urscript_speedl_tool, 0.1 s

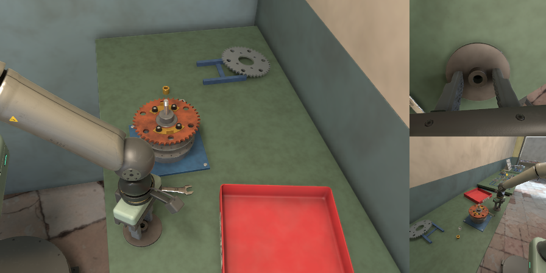R -103 758 447, 0 100 0, -40 0 -92, 38. Camera 777, 3 73 69, 100 -4 0

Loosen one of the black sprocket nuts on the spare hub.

speedl(in_tool([-0.004, -0.010, -0.084, 0.00, 0.00, 0.09]), a=5)
rq_move(167)
